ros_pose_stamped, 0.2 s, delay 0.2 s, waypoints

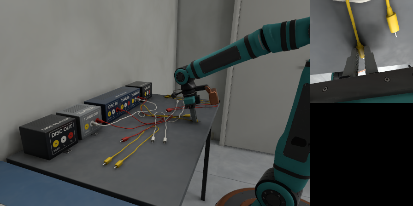R 407 -217 818, -25 1 -97, -3 -100 0, 13. Camera 361 769 1198, 24 -93 -29, -97 -25 1
pose: {position: {x: 0.4075, y: -0.2171, z: 0.8181}, orientation: {x: -0.992, y: 0.017, z: 0.128, w: 0.004}}
gripper: {position: 0.0133}

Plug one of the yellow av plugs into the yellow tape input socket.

pose: {position: {x: 0.4140, y: -0.2168, z: 0.8718}, orientation: {x: -0.992, y: 0.017, z: 0.128, w: 0.004}}
gripper: {position: 0.0000}
